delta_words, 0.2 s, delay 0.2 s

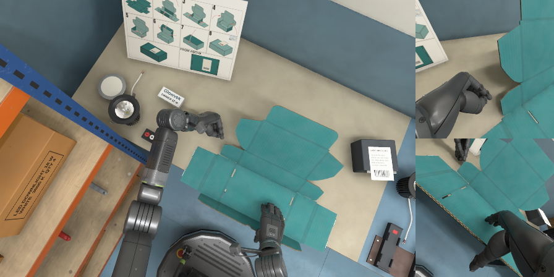R 190 972 -70, 0 100 0, 30 0 96, 96, tips 15 -12 123, 21 104 125, 4 106 126, -13 107 121, -28 104 103. L 51 962 230, 42 78 -46, -60 -14 -79, 0, tips 14 -53 118, 23 -48 125, 4 -49 124, -12 -51 122, -28 -53 109. Base. Camera 1762, 1 97 22, 100 -1 0

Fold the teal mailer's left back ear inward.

R right 1 down 19 near 1 ccw 1 close 1t500500501i500501500m500500500r500499500l500500500 L right 13 down 8 near 9 tipnear 1 ccw 1 tipleft 1 open 1t496508501i502497501m499497501r500500500l500500500 B500500500
